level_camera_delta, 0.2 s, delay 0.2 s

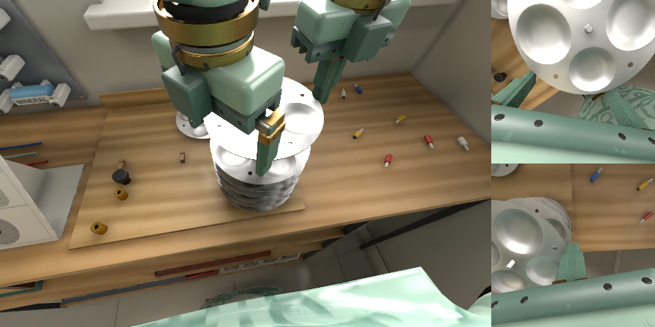R 116 200 259, 1 100 1, 94 -1 34, 0. L -24 201 169, 1 100 4, 76 1 -65, 110. Base. Camera 438, 0 84 55, 100 0 0

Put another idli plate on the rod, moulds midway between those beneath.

R496512499499498501501 L505511501501499498499
